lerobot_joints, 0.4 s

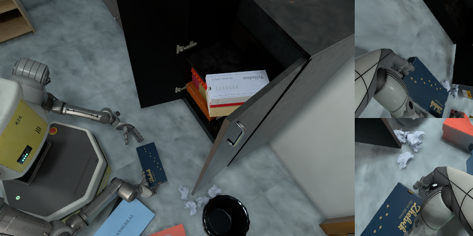R joints 31 14 -72 73 24 -43 126, 542 84 175, -13 77 -63, 68 -40 -62, 104, tips 9 -10 133, 25 112 135, 6 112 135, -11 113 131. L joints -29 7 1 99 58 -28 63, 377 286 178, 67 -72 -18, -42 -57 71, 104, tips 9 10 133, 25 -112 135, 7 -113 135, -11 -113 132. Torso joints 317. Camera 735 -185 1608, -9 43 -90, 97 25 2
{"right_j1.pos": 31.0, "right_j2.pos": 14.3, "right_j3.pos": -72.4, "right_j4.pos": 73.0, "right_j5.pos": 24.3, "right_j6.pos": -43.2, "right_j7.pos": 126.1, "right_grip.pos": 100, "right_thumb_x.pos": 8.8, "right_thumb_y.pos": -9.9, "right_thumb_z.pos": 133.1, "right_index_x.pos": 24.5, "right_index_y.pos": 112.0, "right_index_z.pos": 135.0, "right_middle_x.pos": 6.4, "right_middle_y.pos": 112.4, "right_middle_z.pos": 135.2, "right_ring_x.pos": -11.5, "right_ring_y.pos": 112.9, "right_ring_z.pos": 131.2, "left_j1.pos": -28.9, "left_j2.pos": 6.7, "left_j3.pos": 1.0, "left_j4.pos": 99.5, "left_j5.pos": 57.8, "left_j6.pos": -27.8, "left_j7.pos": 63.3, "left_grip.pos": 100, "left_thumb_x.pos": 8.8, "left_thumb_y.pos": 10.0, "left_thumb_z.pos": 133.0, "left_index_x.pos": 25.0, "left_index_y.pos": -112.4, "left_index_z.pos": 134.9, "left_middle_x.pos": 6.7, "left_middle_y.pos": -112.7, "left_middle_z.pos": 135.3, "left_ring_x.pos": -11.2, "left_ring_y.pos": -112.8, "left_ring_z.pos": 131.8, "t1.pos": 317.4}

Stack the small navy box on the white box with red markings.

{"right_j1.pos": 31.5, "right_j2.pos": 6.5, "right_j3.pos": -73.5, "right_j4.pos": 54.7, "right_j5.pos": 26.8, "right_j6.pos": -35.0, "right_j7.pos": 121.6, "right_grip.pos": 100, "right_thumb_x.pos": 8.9, "right_thumb_y.pos": -9.5, "right_thumb_z.pos": 133.3, "right_index_x.pos": 24.5, "right_index_y.pos": 112.0, "right_index_z.pos": 135.2, "right_middle_x.pos": 6.5, "right_middle_y.pos": 112.5, "right_middle_z.pos": 135.2, "right_ring_x.pos": -11.4, "right_ring_y.pos": 113.1, "right_ring_z.pos": 131.4, "left_j1.pos": -24.0, "left_j2.pos": 11.0, "left_j3.pos": -3.8, "left_j4.pos": 85.4, "left_j5.pos": 77.2, "left_j6.pos": -16.4, "left_j7.pos": 47.0, "left_grip.pos": 100, "left_thumb_x.pos": 9.3, "left_thumb_y.pos": 9.7, "left_thumb_z.pos": 133.1, "left_index_x.pos": 24.9, "left_index_y.pos": -112.4, "left_index_z.pos": 135.1, "left_middle_x.pos": 6.8, "left_middle_y.pos": -112.0, "left_middle_z.pos": 135.1, "left_ring_x.pos": -11.2, "left_ring_y.pos": -112.9, "left_ring_z.pos": 131.8, "t1.pos": 317.4}
